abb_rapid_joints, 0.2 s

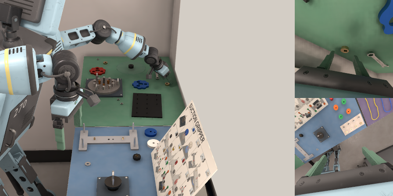R joints -1 136 35 96 132 -91 29, 435 -345 390, 0 0 -100, 0 -100 0, 110. L joints -61 118 35 51 98 -29 -134, 534 758 35, 38 43 -82, -74 67 1, 57. Torso joints 462. Base. Camera 833 -1208 1047, -18 85 -50, 97 23 4
T_ROB_R: MoveAbsJ [-1.3,135.5,34.9,96.1,132.2,-90.7,28.7], vmax, fine, tool0;
T_ROB_R: g_MoveTo 110.0;
T_ROB_L: MoveAbsJ [-61.5,117.9,34.6,51.4,97.9,-28.7,-134.0], vmax, fine, tool0;
T_ROB_L: g_MoveTo 57.4;
Set_torso [461.7];
Set_base [0.0,0.0,0.0];

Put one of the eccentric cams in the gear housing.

T_ROB_L: MoveAbsJ [-62.0,118.0,34.8,51.2,98.1,-28.4,-134.0], vmax, fine, tool0;
Set_base [-0.1,0.2,0.0];
